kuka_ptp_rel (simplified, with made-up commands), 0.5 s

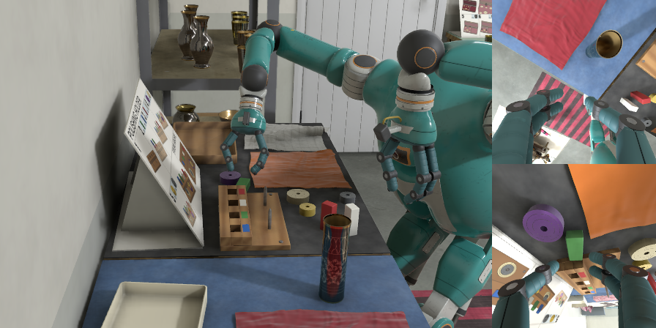R joints 108 102 -79 130 92 -47 -79, 489 -230 61, 38 37 -85, -71 71 -1, 44, tips 0 -31 146, 12 30 147, -12 30 147. L joints 152 84 -103 90 -64 99 -55, 517 320 225, 0 0 -100, 0 -100 0, 31, tips 0 25 145, 12 -24 147, -12 -24 147. Torso joints 344. Base. Camera 1267 964 661, -51 -77 -38, -84 55 1

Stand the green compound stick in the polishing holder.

R: PTP_REL {A1 -0.95, A2 -0.92, A3 -0.45, A4 0.10, A5 -2.03, A6 0.92, A7 1.34}
R: GRIP(43.0)
R: SET_thumb({thumb_x 0.0, thumb_y 1.2, thumb_z 0.0})
R: SET_index({index_x 0.0, index_y -1.2, index_z 0.0})
R: SET_middle({middle_x 0.0, middle_y -1.8, middle_z 0.0})
L: GRIP(31.6)
